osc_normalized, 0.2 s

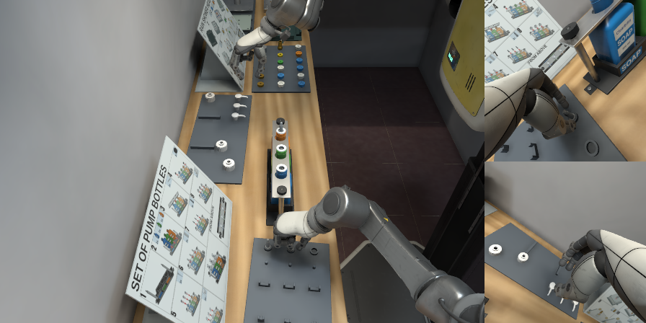R 601 -302 1082, 0 0 -100, 100 0 0, 33, tips 15 26 134, 26 75 135, 7 75 135, -11 44 71. L 485 185 888, 0 0 -100, -96 26 0, 13, tips 15 -29 134, 17 -71 136, 7 -47 80, -11 -44 71. Base. Camera 550 769 1760, 6 -71 -70, -100 -4 -4

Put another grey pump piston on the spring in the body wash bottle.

[0.000, 0.000, 0.000, 0.000, 0.000, 0.000, 0.36, 0.000, 0.000, 0.000, 0.000, 0.000, 0.000, 0.000, 0.000, 0.000, 0.000, 0.000, 0.000, 0.000, 0.000, 0.000, 0.000, 0.000, 0.000, 0.85, 0.005, -0.028, 0.000, 0.001, 0.028, 0.000, 0.000, 0.000, 0.000, 0.000, 0.000, 0.000, 0.000, 0.000, 0.000]
